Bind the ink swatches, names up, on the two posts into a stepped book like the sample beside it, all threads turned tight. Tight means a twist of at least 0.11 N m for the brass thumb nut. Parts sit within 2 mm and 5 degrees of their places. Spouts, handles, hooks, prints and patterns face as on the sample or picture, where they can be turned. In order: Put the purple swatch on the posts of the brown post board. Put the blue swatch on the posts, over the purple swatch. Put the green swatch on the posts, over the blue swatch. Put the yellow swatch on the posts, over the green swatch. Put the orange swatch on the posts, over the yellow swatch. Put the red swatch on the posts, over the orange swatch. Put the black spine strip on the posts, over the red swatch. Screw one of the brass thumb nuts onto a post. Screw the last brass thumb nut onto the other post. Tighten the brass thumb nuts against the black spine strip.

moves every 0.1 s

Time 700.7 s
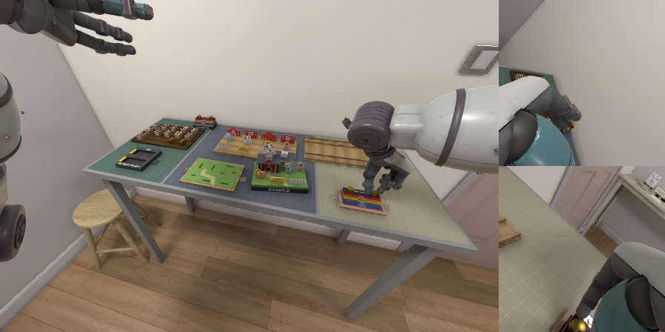C538 R601601347500600500600500501008t521538653i524577655m509555585e650520267 L447501357572520566569467435119t521514652i530370654m506370654e371581296

Rt500494500i499506500m500500502
Rm500499504
Rt501497500m500498505
Rm500499504
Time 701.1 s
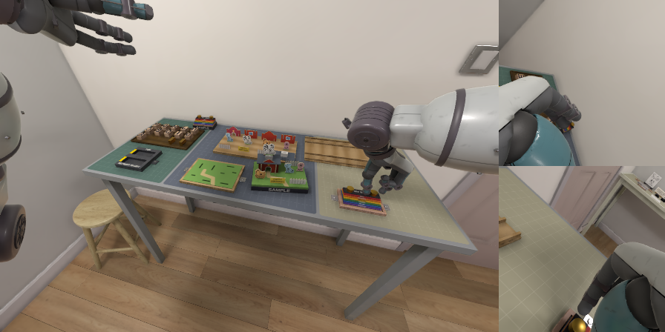C538 R601601347500600500600500501015t521532653i523583655m509553589e650520267 L447501357572520566569467435119t521514652i530370654m506370654e371581296

Rm500500503
R500499500500499500500m500501503
R500491500500493500500e502491494
R500483500500487500500e506490488
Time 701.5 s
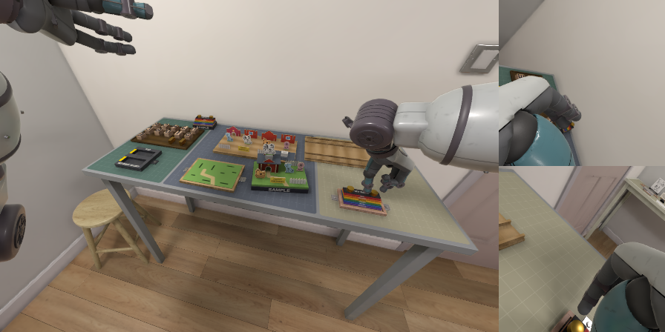C538 R601598347500600500600500509016t521532653i523583655m509554592e650518266 L447501357572521566569467435119t521514652i530370654m506370654e371581295

R500485500500490500500e506495490
R500494499500496500500e502497496
hold
hold
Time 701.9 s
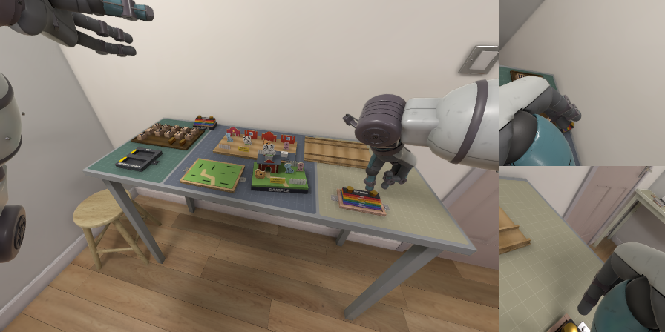C538 R601596347501600500599500515016t521532653i523583655m509554592e652517264 L447501357572520566569467435119t521514652i530370654m506370654e371581295

R500500501
hold
Ri500502500m500500501
Rt500491502i500512502m499502508
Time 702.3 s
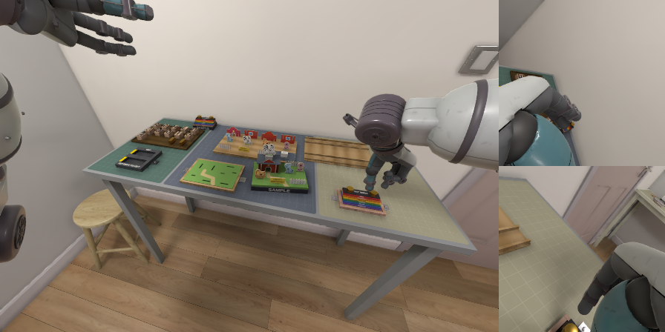C538 R601596347500600500599500515017t521532654i523585655m509554593e651517264 L447501357572520566569467435119t521514652i530370654m506370654e371581296

Rt499475502i503527502m498512536
Rt500464500i507536500m498544556
Rt500464497i508531497m500569548
Ri508519496m502561523
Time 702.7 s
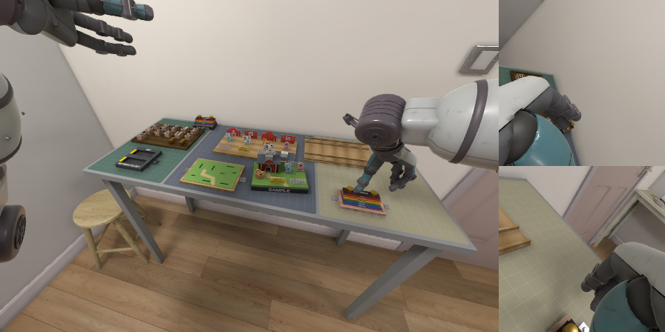C538 R601596347500600500599500515104t521492654i530625655m507609654e651517264 L447501357572520566569467435119t521514652i530370654m506370654e371581296

Rm503531503
Rm502512499
hold
R500500500500498500500t500505501i500499500m500497500
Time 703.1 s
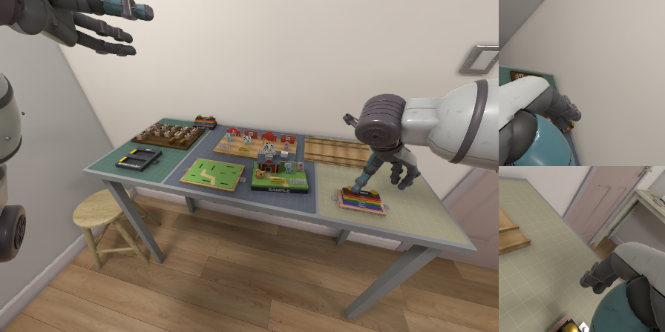C538 R601596347500600500599500515119t521487652i533627655m509629654e652517264 L447501357572520566569467435119t521514652i530370654m506370654e371581296

R498500500500491500500t500509501i500496500m500491500
R497500499500482500500t500511501i500493500m500488501
R499500499500466501500t500511500i501495498m500489500e519504469
R501500499500452501500t500511500i501496498m500489500e527505452
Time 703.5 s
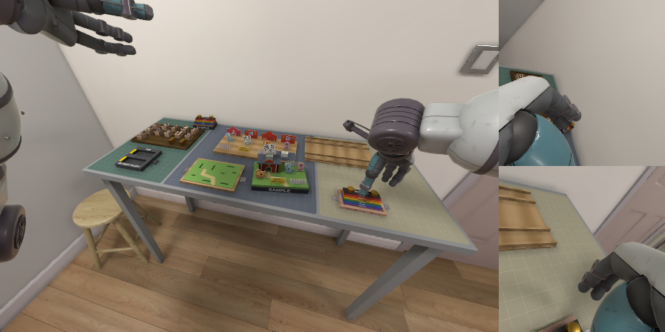C538 R600596347501600499586500552095t521501653i534616655m509615654e656517257 L447501357572520566569467435119t521514652i530370654m506370654e371581295

R502500498500447501500t500511500i500496499m500489500
R501500497500448502500t500511500i500493500m500489500e526516445
R501500499501453502500t500511500i500490500m500489500
R501500500501457502500t500510500i500489500m500489500e515511459
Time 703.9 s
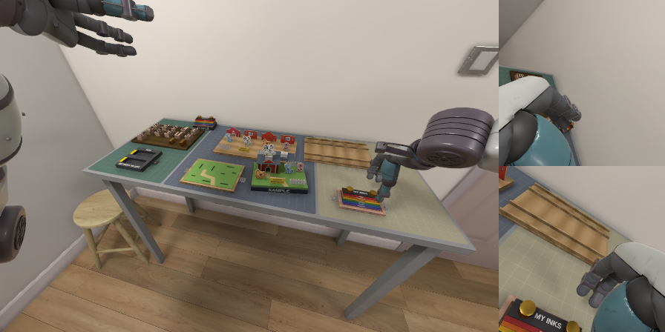C538 R600596347501600499528501596069t521514653i534607655m509601654e666523236 L447502357572520566569467435119t521514652i530370654m506370654e371581296

R502501499501461502500t500510500i500489500m500489500
R502499500501464502500t500509500i500490500m500489500
R502499500500467502500t500508500i500490500m500489500
R501500500500468502500t500509500i500489500m500494500e502501492
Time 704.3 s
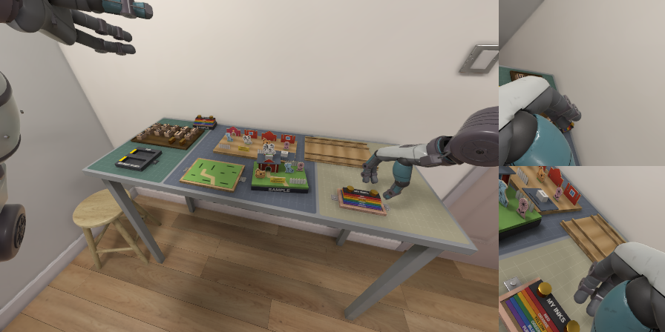C538 R601595346501600499475501597045t521525653i534594655m509587655e669526226 L447501357572520566569467435119t521514652i530370654m506370654e371581296

R501501500500468502500t500509500i500489500m500495500
R501500501500469501500t500499500i500497500m500499500
R501500501500469501500t501506498i500496499m500493498e499512509
R501500501499467501500t500500499i500498500m500499500e499518514
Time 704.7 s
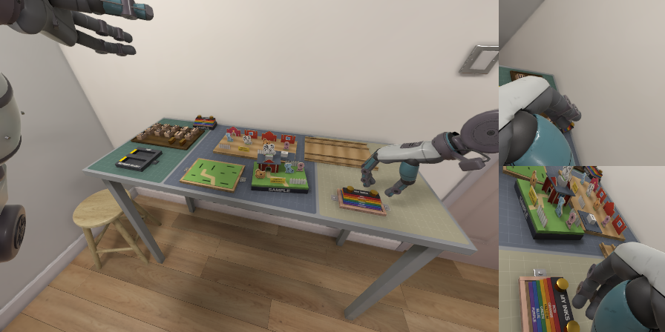C538 R602596346501600500434501575032t522531652i534586654m509582654e669528227 L447501357572520566569467435119t521514652i530370654m506370654e371581296

R501501501499465502500t500503500i500495500m500499500
R500500501499463502500t500501501m500501501
R500500501499460501500t500500501i500499500
R500500502499455500500t501512497i499494498m500493498
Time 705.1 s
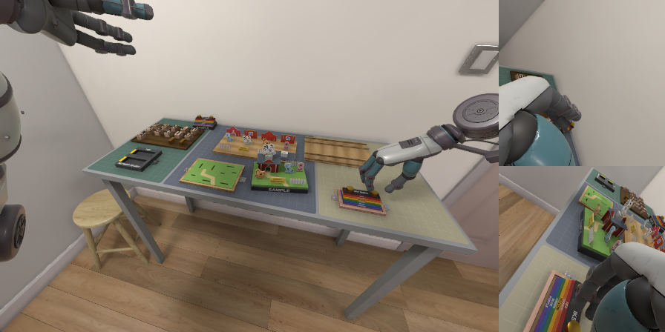C538 R602596346501600501403500526029t522533653i534583655m509582654e667533237 L447501357572520566569467436119t521514652i530370654m506370654e371581296

R500500502499451500500t500501500i500499500m500499500e481502549
R499500502499448500500i500501500m500502500e476498554
R499499503499446500500m500504501
R499499502498445500500e470494552
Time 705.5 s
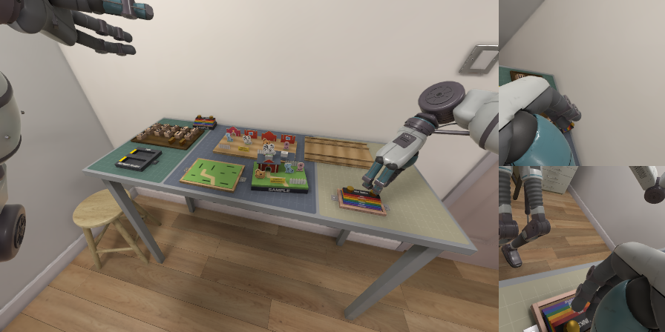C538 R602596347499600502413500450028t522534653i533582654m509582654e658534257 L447501357572521567569467436119t521514652i530370654m506370654e371581296

R499501501498445499500e469489548
R498499502499445498500
R497500501499451498500e475492533
R498503501498465499500e482485520
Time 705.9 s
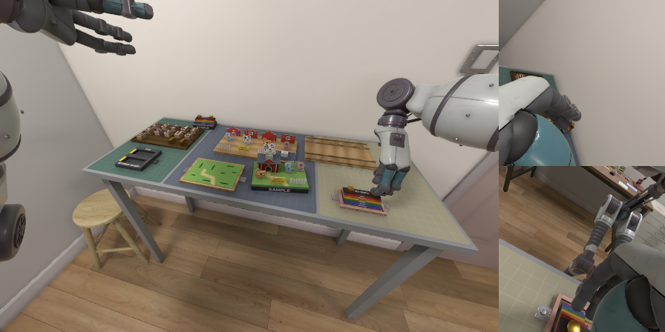C538 R601596347499600501471500404028t522534653i533582654m509582654e647530273 L447501357572521566569467436119t521514652i530370654m506370654e371580296

R500504500499479499500e488486513
R500503500e494491506
R500501500500498499500e498498502
hold
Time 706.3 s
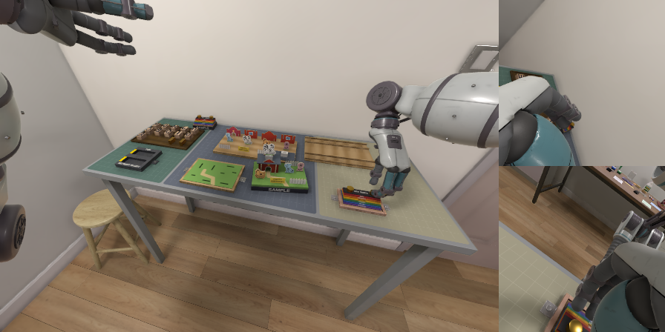C538 R601597348500600500483500401028t522534653i533582654m509582654e644526276 L447501357572520566569467435119t521514652i530370654m506370654e371581296

R500500500
R500502500
R500506500
R500508500
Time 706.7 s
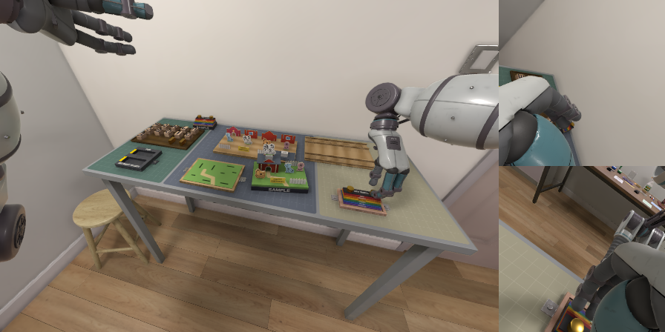C538 R601599348500600500483500401028t522534653i533582654m509582654e644527276 L447501357572520566569467435119t521514652i530370654m506370654e371581296

R500508500
R500505500
R500502500
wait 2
Rt500503500i500499500m500498500
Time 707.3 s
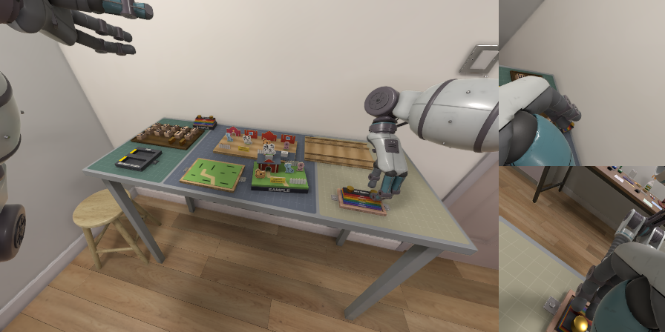C538 R601601348500600500483500401028t522534653i533582654m509582654e644528277 L447501357572520566569467435119t521514652i530370654m506370654e371581296

Rt500506500i500497500m500495500
hold
Rt500505500i500497500m500495500
Rt500504500i500497500m500495500
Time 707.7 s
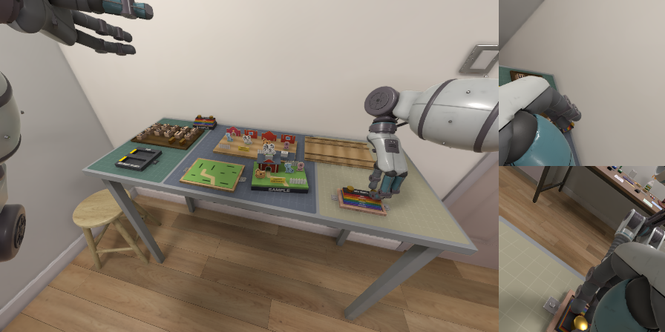C538 R601601348500600500483500401018t522540653i533579654m509577654e644528277 L447501357572520566569467435119t521514652i530370654m506370654e371581296

Rt500504500i500497500m500495500
Rt500504500i500496500m500501500
Rt500499500
Ri500496500
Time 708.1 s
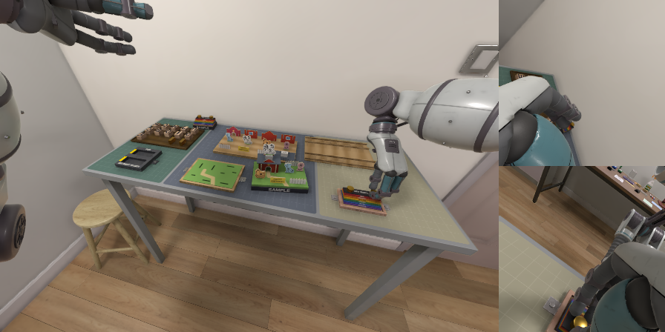C538 R601601348500600500483500401015t522541654i534575654m509577655e644528277 L447501357572520566569467435119t521514652i530370654m506370654e371581296

Ri500499501
Rt500505499i500500499m500497499
Ri500500499
R500501500500507500500
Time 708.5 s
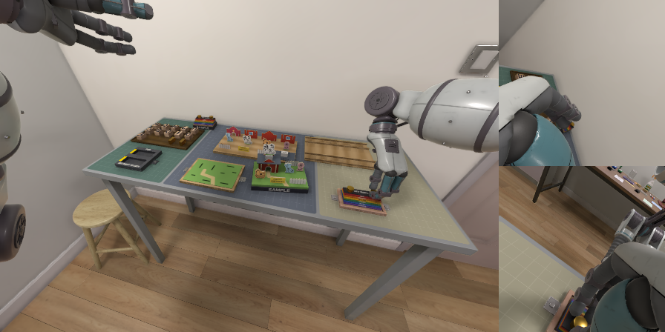C538 R601601348500600500482500402013t522543653i534575654m509576654e644528277 L447501357572520566569467435119t521514652i530370654m506370654e371581296

R500501499500523500500e508502491
R502500499500539500500
R502500499500549500500t500504499e522503471
R502501498500553500500t500505499i499498500
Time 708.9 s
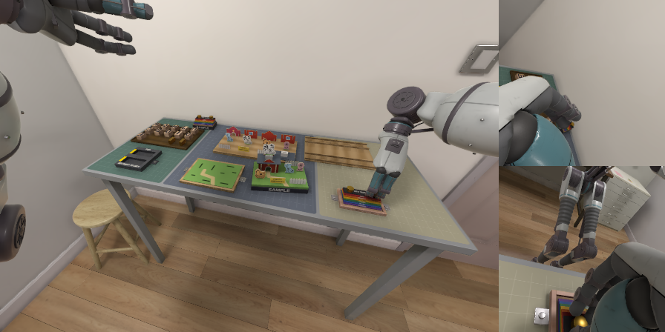C538 R602601347501600500429501430012t522543653i534575654m509576654e650530269 L447501357572520566569467435119t521514652i530370654m506370654e371581296

R501500498501555500500m499497499e529502456
R501501498501555501500
R500500498501555501500e528500447
R500501498501553501500
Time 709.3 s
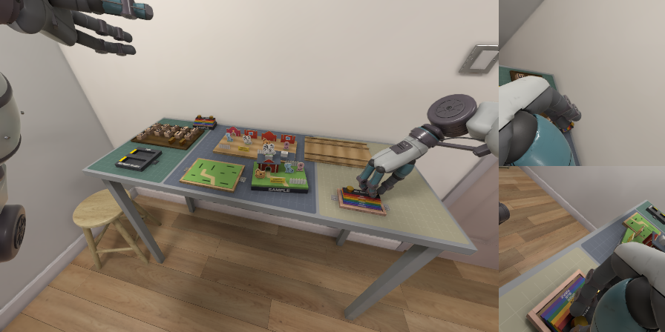C538 R602601347502600499400502505012t522543653i533575654m508576654e661530250 L447501357572520566569467435119t521514652i530370654m506370654e371581296

R500500498502548501500e518498452
R500501499502544501500
R499500499502539500500
R499500499501533500500e507494474
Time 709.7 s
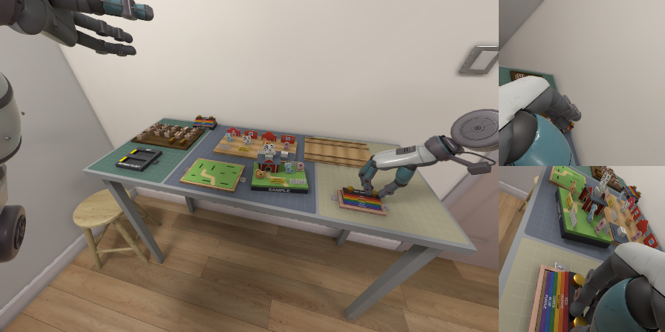C538 R602601347501600499422501563012t521543653i533575654m508576654e668529233 L447501357572520566569467435119t521514652i530370654m506370654e371581296

R499501499501531500500
R499501500501530500500
R499501500501530500500
R499501500501530499500e503508493
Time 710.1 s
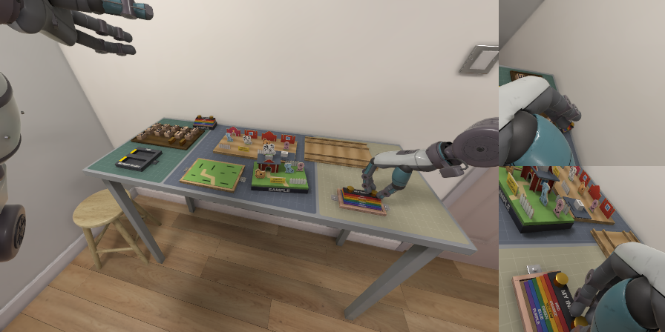C538 R601601346500600499457501591012t521543653i533575654m508576654e669527227 L447501357572520566569467435119t521514652i530370654m506370654e371581296

R499501500501530499500e502515498
R499501500500532500500e501517502 Le499500500
R499500500500536500500e499519509 Le499499500
R499500501501533499500e497518514
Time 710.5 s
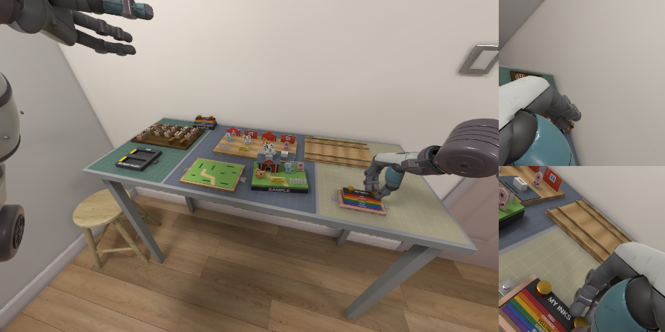C538 R601600346499600500506500600012t520543653i533574654m508576654e669534227 L447501357572520566569467435119t521514652i530370654m506370654e370581296

R500500501501519499500
R500500501500507499500t503506499
hold
hold
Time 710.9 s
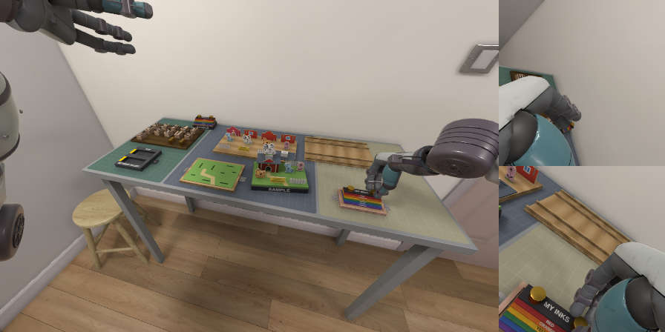C538 R601600346500600500517500599012t520543653i533574654m508576654e669536230 L447501357572520566569467435119t521514652i530370654m506370654e370580296

Rt504507497i500498499m500496498
R500501500500502500500t504513495i499495498m500493497
R499502500500513500500t505519493i499492497m500490496
R499502500500525500500
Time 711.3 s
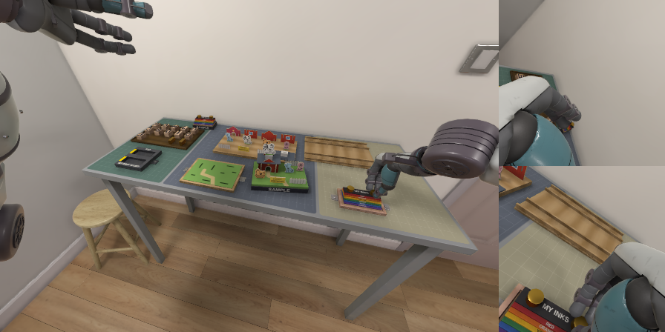C538 R601600346500600500530500595009t520545652i534573654m509575654e668536232 L447501357572520566569467435119t521514652i530370654m506370654e370580296

R499502501500531499500
R499502501500531499500
R499502501500520499500
hold
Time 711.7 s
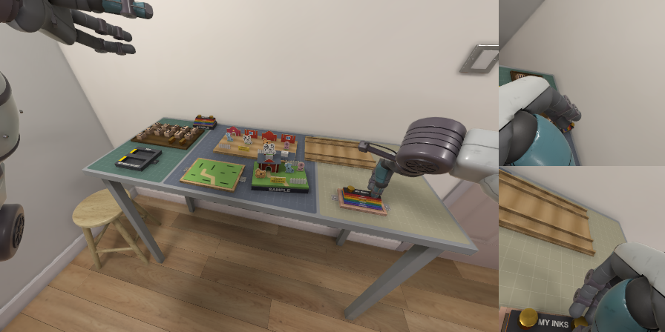C538 R600600346500600501561499579009t519545652i534572653m509576654e665536241 L447501357572520566569467436119t521514652i530370654m506370654e371580296

hold
hold
R500502500499515500500t507518494e492497518
R499502501499528500500
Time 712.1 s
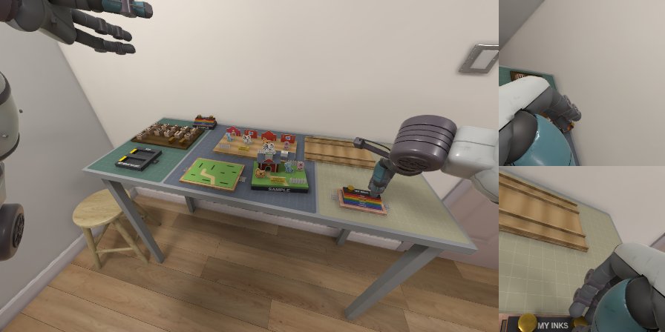C538 R600600347499600500572500570009t520545652i534572653m509576654e664535245 L447500357572520566569467435119t521514652i530370654m506370654e370580296

R499502501500521499500
R500502501500508499500
hold
hold
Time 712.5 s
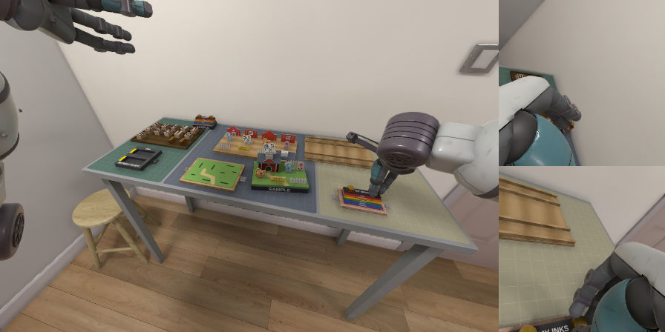C538 R600600347500600501580499560008t520545652i534572653m509575654e661535250 L447500357572520566569467435119t521514652i530370654m506370654e370580296

hold
R500502501499516500500
R499502501499529500500t508518494e486500528
R499503501500521499500t507515495i498495498m499492496
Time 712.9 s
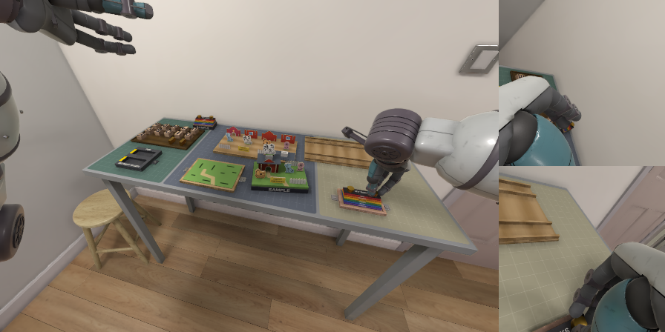C538 R600601347500600500592500538008t520546652i534572653m509576654e658537256 L447501357572520566569467435119t521514652i530370654m506370654e370581296

R500502500500508499500
R501502499t507511497i499498500m499492497
Rt507508498i500499500m500493498
Rt504505499i500499500m500496498
Rt501502499i500499499m500498499
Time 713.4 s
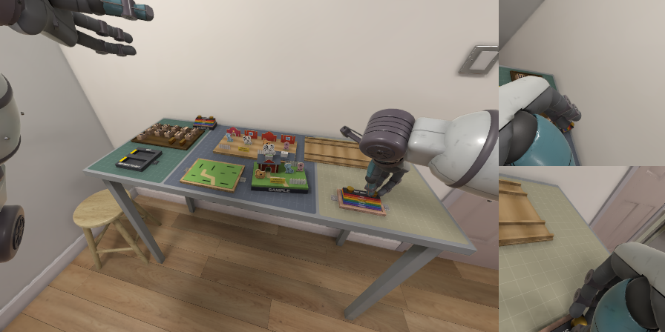C538 R600601347500600501594500535009t521545653i534573654m509576654e657537258 L447501357572520566569467435119t521514652i530370654m506370654e370581295

Rt500501500i499500500m500500499
Rt500500499m500501500
Rt501500500i500501500
Ri500502500m500501500
Rt501498500i500504500m500503500
Rt502492500i500509500m500506500
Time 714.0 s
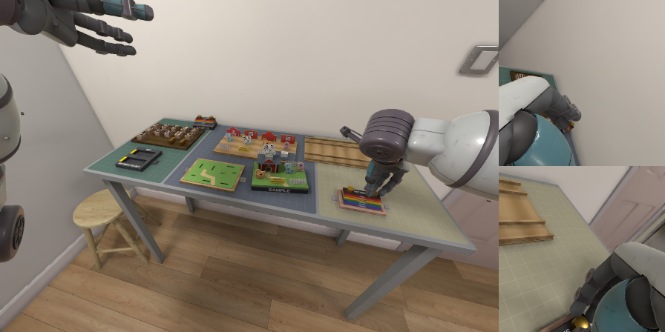C538 R600601347500600500594500535015t520542652i533576653m509580654e657537259 L447501357572520566569467435119t521514652i530370654m506370654e370581295

Rt502490500i500511500m500506500
R500501500t501493501i500508501m500503500
Ri500501501m500499500
hold
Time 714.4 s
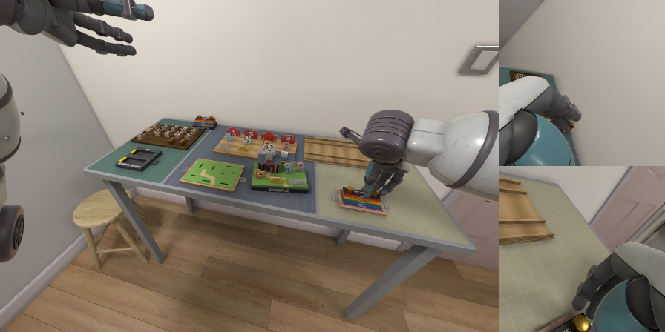C538 R600602347500600500594500535030t521533653i533584654m509583654e657537259 L447501357572520566569467435119t521514652i530370654m506370654e370581295

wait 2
Rt500502500m500499500
Rt500506500i501496500m500496500
Rm500496500
Rt500505500i500496500m500496500
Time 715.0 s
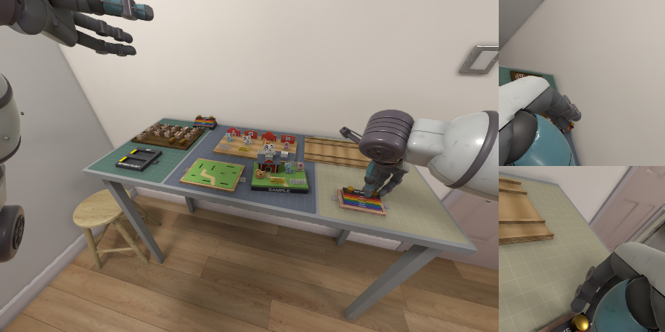C538 R600602347500600500594500535022t521538653i534580654m509579654e657537259 L447501357572520566569467435119t521514652i530370654m506370654e370581295

Rt501500500i500495500m500496500
Rt501499500m500500501
Ri500495500m500501500
Rt501502500i499500500m500499500
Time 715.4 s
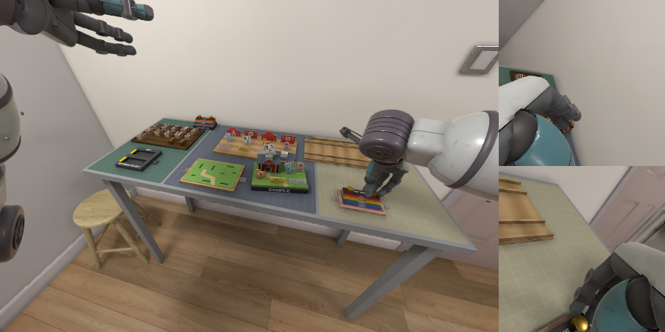C538 R600602347500600500594500535019t521537654i534575655m509578655e657537259 L447501357572520566569467435119t521514652i530370654m506370654e370581295

Rt501510498i499497499m500495498
Rt502516496i499494498m500493498
R500500500500502500500t502513496i499494498
R500500501500511500500t504512497i499494498m499494498
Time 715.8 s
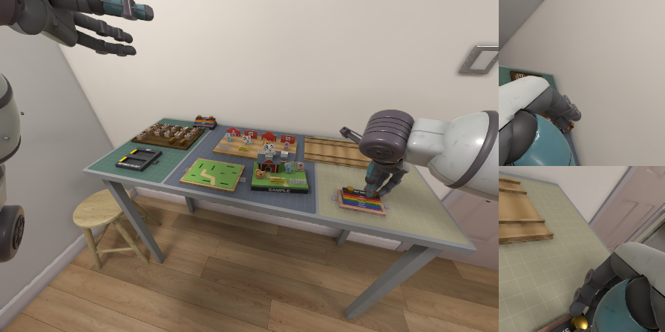C538 R600602347500600500594500534013t519542653i534575654m509575654e657537259 L447501357572520566569467435119t521514652i530370654m506370654e370581295

R500500501500520500500t505513496i499493497m499493497e488494519
R499500502500525500500t507516495i499493497e485484523
R499499502500524499500t510517494i498492497m500492496e485478521
R500499501500516499500t509517495m500493497
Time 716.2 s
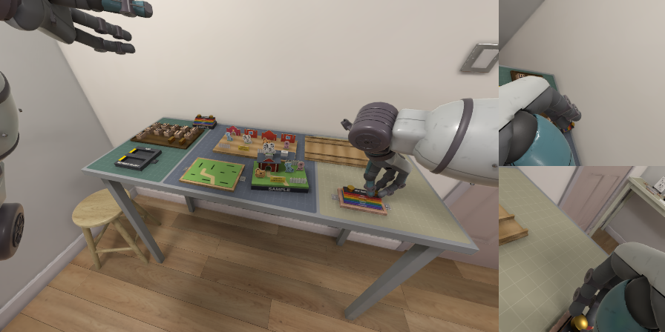C538 R600601347500600500600500503011t512543651i534574654m509574653e652531266 L447501357572521566569467436119t521514652i530370654m506370654e371580296

R500499501i498493498
Rt512516496
hold
Rt509513497m500494498
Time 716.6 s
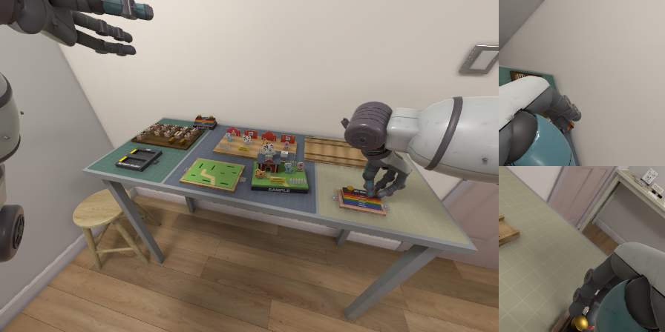C538 R600601347500600500600500498009t511544651i534573654m509574653e651530268 L447501357572520566569467435119t521514652i530370654m506370654e370581295

Rt503504499i499498499m500498499
Rt500499500i500501500m500501500
hold
Rt501498500i500502500m500501500
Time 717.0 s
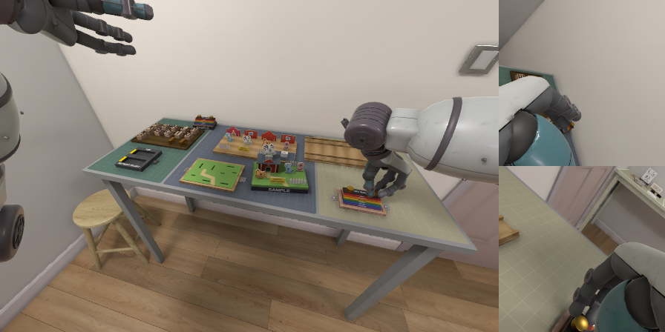C538 R600601347500600500600500498011t510543651i534574654m509576654e651531268 L447501357572520566569467435119t521514652i530370654m506370654e370581295

Rm500501500
Rt500496500i500504500m500503500
Rt503493501i500507500m500506500
Rt506493502i500507501m500507500
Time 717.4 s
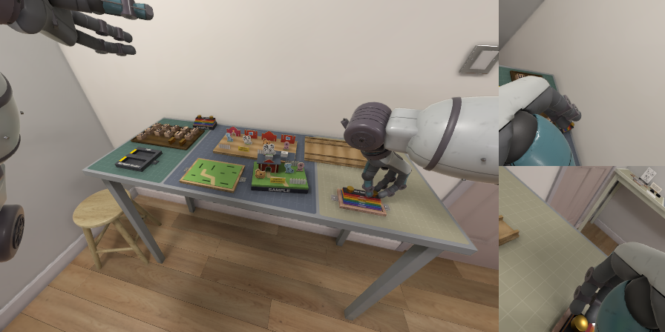C538 R600601347500600500600500497019t511539651i534578654m509579654e651531268 L447501357572520566569467435119t521514652i530370654m506370654e370581295

Rt508495502i499504501m500503501
Rt507497502
Rt506498501
Rt506498500
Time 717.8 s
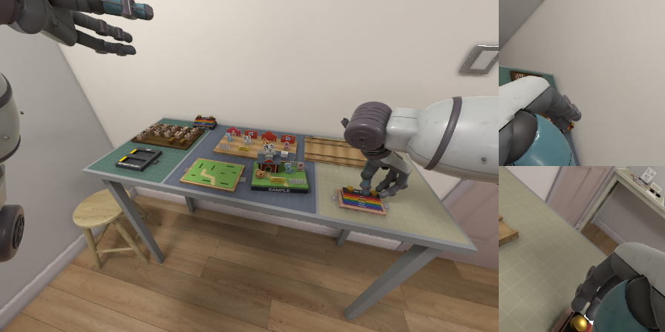C538 R600601347500600500600500497028t519534653i534582655m509583655e651531268 L447501357572520566569467435119t521514652i530370654m506370654e370581296

hold
Rt503499500
hold
hold
R500496500500492500500e502487495
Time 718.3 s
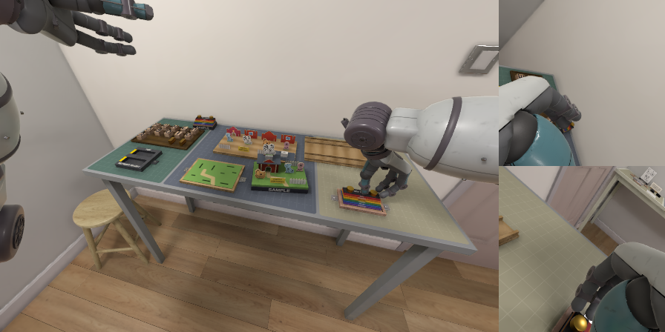C538 R600601347500600500600500497029t523533653i533582655m509582655e651531268 L447501357572520566569467435119t521514652i530370654m506370654e370581295

R500492500500482500500t500500501e506478488 Le499500498
R500492499500469500500t499500500e514482475
R501498498500457500500t498501500e523495461
R501499498500450501500
